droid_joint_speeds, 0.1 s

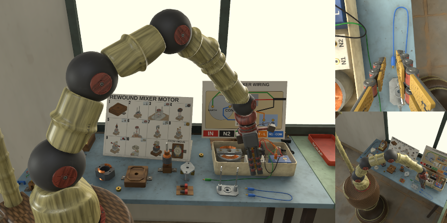R joints 17 30 30 78 -19 31 -125, 676 -251 110, 14 -22 -97, -84 -54 0, 20. Torso joints 259. Base. Camera -227 -553 792, 70 57 -44, 63 -78 -2

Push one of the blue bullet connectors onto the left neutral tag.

[0.29, 0.38, -0.11, -0.21, 0.76, 0.32, -0.70, 0.85, 0.000, 0.000, 0.000, 0.00]
